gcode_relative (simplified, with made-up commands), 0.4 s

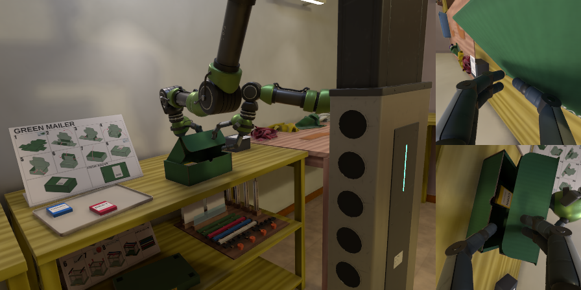R 464 66 143, 63 49 -60, 47 37 80, 40, tips 0 -28 145, 12 28 146, -12 30 146. L 603 83 134, 12 -74 -67, -10 66 -74, 13, tips 0 15 145, 12 -15 147, -12 -15 147. Base. Camera -451 712 373, 80 -56 -21, -58 -81 -7

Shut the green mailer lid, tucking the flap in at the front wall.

T1 G91 G1 X1.4 Y0.5 Z-28.4 A-0.1 B0.2 C-0.1 S38.3
T1 M100 (middle) 0.0 -1.1 0.7
T2 G91 G1 X-7.9 Y-1.0 Z-6.3 A0.0 B0.0 C0.0 S14.7
